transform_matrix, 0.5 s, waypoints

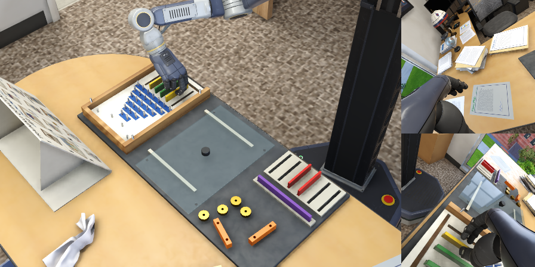R 298 -472 60, -2 -3 -100, 18 98 -4, 10, tips 14 34 125, 23 59 125, 6 60 125, -10 42 58, -22 41 53. L 371 333 413, 0 0 -100, -100 0 0, 96, tips 15 12 123, 21 -106 124, 4 -106 125, -13 -107 122, -28 -104 102. Base. Camera 1179 297 1189, -52 -40 -76, -58 82 -4
right matrix: -0.984 0.179 -0.024 0.298 0.180 0.983 -0.034 -0.472 0.018 -0.038 -0.999 0.060; gripper: 0.010; thumb: 0.014 0.034 0.125; index: 0.023 0.059 0.125; middle: 0.006 0.060 0.125; ring: -0.010 0.042 0.058; little: -0.022 0.041 0.053
left matrix: 0.001 -1.000 -0.004 0.371 -1.000 -0.001 -0.002 0.333 0.002 0.004 -1.000 0.413; gripper: 0.096; thumb: 0.015 0.012 0.123; index: 0.021 -0.106 0.124; middle: 0.004 -0.106 0.125; ring: -0.013 -0.107 0.122; little: -0.028 -0.104 0.102
base: 0.000 0.000 0.000

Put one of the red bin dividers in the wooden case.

right matrix: -0.984 0.179 -0.022 0.307 0.180 0.983 -0.034 -0.416 0.016 -0.038 -0.999 0.100; gripper: 0.013; thumb: 0.015 0.033 0.124; index: 0.023 0.060 0.125; ring: -0.010 0.040 0.064; little: -0.021 0.039 0.058
left matrix: 0.001 -1.000 -0.001 0.371 -1.000 -0.001 -0.001 0.334 0.001 0.001 -1.000 0.413
